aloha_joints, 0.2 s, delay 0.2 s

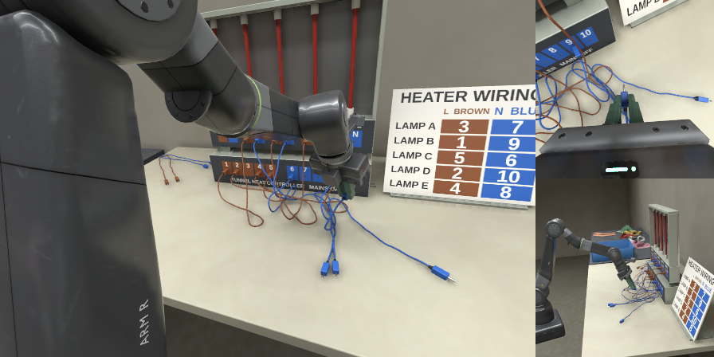R joints 22 30 81 -11 45 24, 572 -307 114, 34 -28 -90, -64 -77 0, 12. Torso joints 322. Base. Camera 45 -176 430, 89 8 -45, 5 -99 -9
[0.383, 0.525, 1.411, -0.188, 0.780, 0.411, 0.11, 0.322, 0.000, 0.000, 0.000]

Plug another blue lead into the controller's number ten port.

[0.410, 0.625, 1.257, 0.038, 0.807, -0.080, 0.00, 0.322, 0.000, 0.000, 0.000]
